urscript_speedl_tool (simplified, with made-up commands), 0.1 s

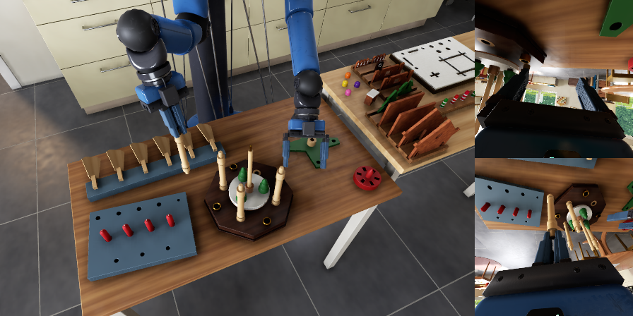R -141 528 489, 22 93 -28, 79 0 62, 9. L 184 708 523, -4 64 -77, 100 1 -5, 94. Base. Camera 1512, -1 79 61, 100 1 0

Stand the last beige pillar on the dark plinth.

right: speedl(in_tool([-0.061, 0.243, 0.042, -0.02, -0.05, -0.14]), a=5)
right: rq_move(254)
left: speedl(in_tool([0.000, 0.000, 0.000, 0.00, 0.00, 0.00]), a=5)
left: rq_move(0)
set_base([0.000, 0.000, 0.00])
